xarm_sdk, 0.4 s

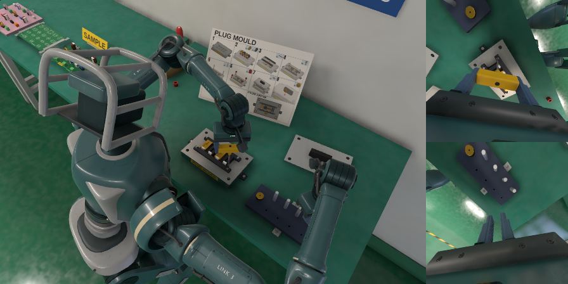R 380 -401 183, -1 0 -100, 97 -24 -1, 16. L 347 -80 157, 4 5 -100, -85 53 -1, 75. Base. Camera -48 -517 944, 37 49 -79, 82 -57 2
right.set_servo_cartesian([380.1, -400.7, 182.7, -179.7, 0.3, 76.0])
right.set_gripper_position(123)
left.set_servo_cartesian([346.6, -80.0, 157.1, -179.7, 3.4, -122.0])
left.set_gripper_position(583)
base.move(0.0, 0.0, 0.0)

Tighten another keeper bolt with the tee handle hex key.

right.set_servo_cartesian([381.2, -401.0, 182.0, -179.6, 0.3, 76.0])
left.set_servo_cartesian([348.5, -82.2, 146.1, -179.5, 2.9, -147.1])
left.set_gripper_position(509)
